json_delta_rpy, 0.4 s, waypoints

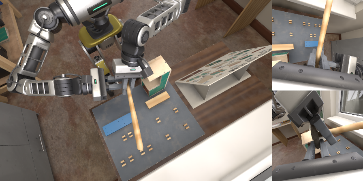R 465 -102 316, 36 88 -30, 93 -38 1, 17. L 505 -112 325, 30 -44 -85, -35 -87 34, 12. Base. Camera 686 -160 806, -32 15 -94, 56 83 -6

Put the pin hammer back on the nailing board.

{"right": {"position": {"x": -1.4, "y": 1.0, "z": 0.1}, "rotation": {"roll": 0.0, "pitch": 0.0, "yaw": 0.3}, "grip": 0.00}, "left": {"position": {"x": 2.1, "y": 0.7, "z": 0.0}, "grip": 0.28}}
